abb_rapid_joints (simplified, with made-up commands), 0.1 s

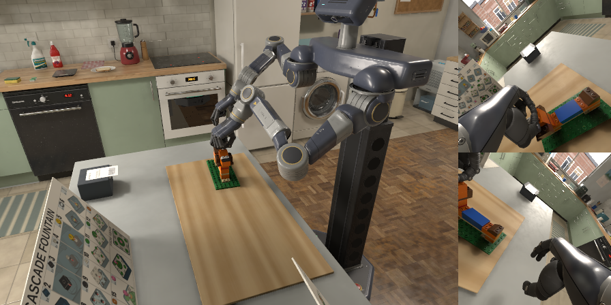R joints 88 102 -98 128 63 -52 58, 402 -300 132, 0 0 -100, 100 -8 0, 51, tips 15 14 124, 24 80 126, 6 79 125, -10 40 66, -21 39 59. L joints 4 67 -67 95 30 -101 66, 487 -51 138, 0 -1 -100, -100 8 0, 0, tips 18 -41 106, 20 -52 107, 7 -45 63, -10 -43 56, -22 -41 51. Torso joints 566. Base. Camera 767 972 699, -25 -84 -47, -95 30 -3
T_ROB_R: MoveAbsJ [87.6,102.3,-97.8,128.0,63.4,-52.3,57.6], v10, fine, tool0;
T_ROB_R: g_MoveTo 50.5;
T_ROB_R: Set_thumb [15.2,14.0,124.1];
T_ROB_R: Set_index [23.8,79.5,125.7];
T_ROB_R: Set_middle [6.4,79.4,124.9];
T_ROB_R: Set_ring [-9.7,40.4,65.6];
T_ROB_R: Set_little [-21.3,38.5,59.3];
T_ROB_L: MoveAbsJ [4.1,66.8,-66.8,95.0,30.5,-100.6,65.9], v10, fine, tool0;
T_ROB_L: g_MoveTo 0.0;
T_ROB_L: Set_thumb [17.5,-41.3,105.8];
T_ROB_L: Set_index [19.8,-51.7,106.9];
T_ROB_L: Set_middle [6.7,-45.3,62.9];
T_ROB_L: Set_ring [-10.1,-43.0,56.0];
T_ROB_L: Set_little [-22.2,-41.4,50.8];
Set_torso [565.8];
Set_base [0.0,0.0,0.0];

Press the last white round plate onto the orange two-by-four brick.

T_ROB_R: MoveAbsJ [87.6,102.3,-97.9,128.0,63.4,-52.3,57.6], v10, fine, tool0;
T_ROB_R: Set_thumb [15.3,13.5,124.1];
T_ROB_R: Set_index [23.9,79.9,125.7];
T_ROB_R: Set_middle [6.3,79.5,124.8];
T_ROB_R: Set_ring [-9.7,40.4,65.2];
T_ROB_R: Set_little [-20.8,38.6,59.1];
T_ROB_L: MoveAbsJ [4.2,66.8,-66.8,95.1,30.5,-100.6,65.9], v10, fine, tool0;
T_ROB_L: Set_thumb [18.3,-46.3,103.2];
T_ROB_L: Set_index [20.3,-47.5,104.8];
T_ROB_L: Set_middle [6.7,-45.1,63.3];
T_ROB_L: Set_ring [-10.2,-43.2,55.9];
T_ROB_L: Set_little [-21.9,-41.5,50.7];
Set_base [0.0,0.1,0.0];
